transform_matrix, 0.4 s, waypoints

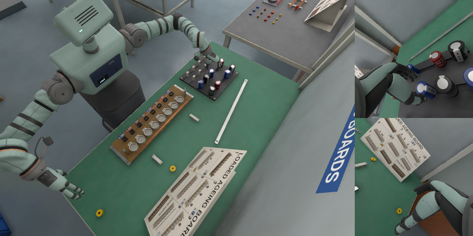R 501 -421 231, 0 0 -100, 100 0 0, 81, tips 13 -10 103, 18 89 104, 3 90 105. L 511 446 78, 0 0 -100, -86 -50 0, 43, tips 13 -12 105, 20 -67 105, 5 -67 105. Base. Camera 835 -226 832, -32 34 -89, 77 64 -3
right matrix: -0.002 1.000 -0.003 0.501 1.000 0.002 0.000 -0.421 0.000 -0.003 -1.000 0.231; gripper: 0.081; thumb: 0.013 -0.010 0.103; index: 0.018 0.089 0.104; middle: 0.003 0.090 0.105
left matrix: 0.502 -0.865 0.000 0.511 -0.865 -0.502 -0.003 0.446 0.003 0.001 -1.000 0.078; gripper: 0.043; thumb: 0.013 -0.012 0.105; index: 0.020 -0.067 0.105; middle: 0.005 -0.067 0.105
base: 0.000 0.000 0.000

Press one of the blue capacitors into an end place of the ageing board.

left matrix: 0.504 -0.864 0.003 0.512 -0.864 -0.504 -0.002 0.447 0.003 -0.002 -1.000 0.052; thumb: 0.012 -0.012 0.105
